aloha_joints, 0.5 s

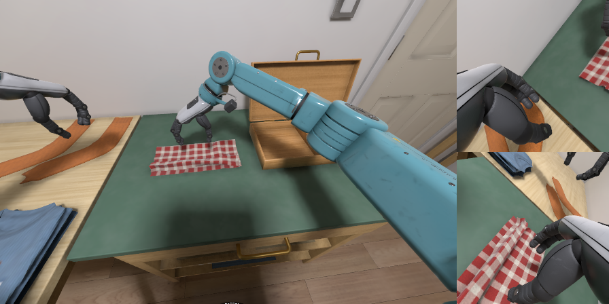R joints 102 6 -71 59 100 -74 -38, 607 51 82, -1 0 -100, 2 100 0, 71, tips 15 4 124, 21 90 125, 4 90 125. L joints 107 66 -64 103 82 -81 22, 583 329 174, 0 0 -100, -97 26 0, 38, tips 15 -20 124, 21 -74 125, 4 -73 126. Torso joints 141. Base. Head -7 45. Camera 228 -10 394, 71 -9 -70, -12 -99 0
[1.863, 1.153, -1.114, 1.804, 1.431, -1.406, 0.378, 0.40, 0.015, -0.020, 0.124, 0.021, -0.074, 0.125, 0.004, -0.073, 0.126, 1.787, 0.113, -1.243, 1.036, 1.738, -1.293, -0.670, 0.74, 0.015, 0.004, 0.124, 0.021, 0.090, 0.125, 0.004, 0.090, 0.125, 0.141, 0.000, 0.000, 0.000, -0.122, 0.781]

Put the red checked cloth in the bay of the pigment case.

[1.863, 1.153, -1.113, 1.803, 1.432, -1.406, 0.378, 0.40, 0.016, -0.020, 0.125, 0.021, -0.074, 0.125, 0.004, -0.073, 0.126, 1.764, 0.090, -1.279, 0.992, 1.767, -1.269, -0.759, 0.75, 0.015, 0.004, 0.124, 0.021, 0.090, 0.125, 0.004, 0.090, 0.125, 0.141, 0.000, 0.000, 0.000, -0.119, 0.780]
